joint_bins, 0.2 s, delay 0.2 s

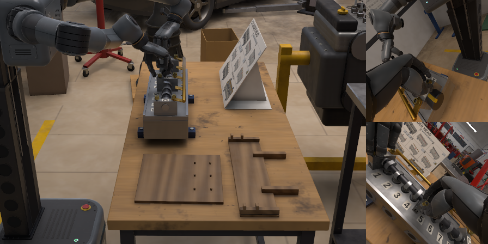R joints 77 68 -86 134 39 -65 85, 518 -60 187, 6 1 -100, 97 22 6, 20, tips 17 29 124, 25 65 124, 6 66 124, -13 42 62. L joints 69 64 -61 94 129 -84 -80, 519 149 189, -4 -5 -100, 53 84 -7, 17, tips 16 -30 123, 25 -63 124, 6 -63 124, -13 -42 58. Torso joints 677. Base. Camera 617 -1826 865, 0 89 -45, 100 1 0

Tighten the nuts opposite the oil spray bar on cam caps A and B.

139 135 122 120 178 163 51 53 128 128 128 128 128 128 128 128 128 128 128 128 125 154 120 165 98 179 202 52 128 128 128 128 128 128 128 127 129 128 129 131 128 128 128 128
